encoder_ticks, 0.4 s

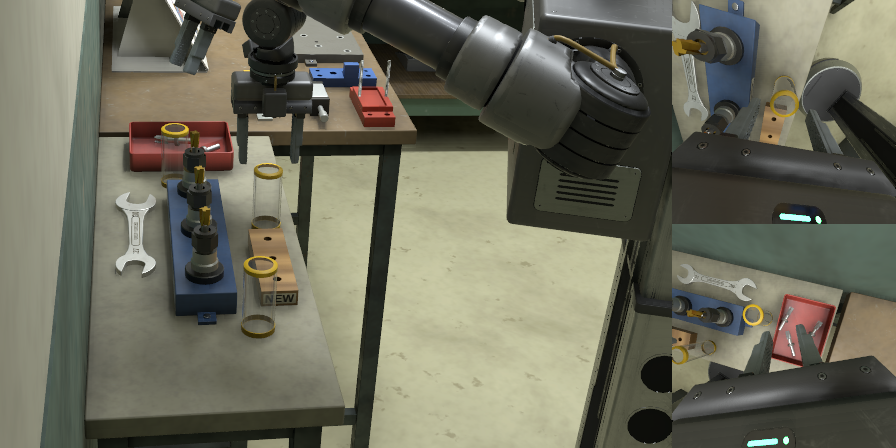R joints 110 35 -110 89 -56 12 103, 651 -221 179, 30 30 -90, 71 -71 0, 34. L joints 111 -7 -109 92 -68 20 -63, 473 -39 123, 0 0 -100, -95 -32 0, 64. Torso joints 729. Base. Camera 211 1352 786, 10 -87 -48, -99 -15 7
3303,2449,791,3061,1409,2184,3225,34,3308,1972,806,3092,1280,2274,1336,64,729,0,0,2048

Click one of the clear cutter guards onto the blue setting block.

3303,2449,791,3062,1409,2183,3225,34,3267,1963,783,3082,1296,2237,1333,64,729,0,0,2048
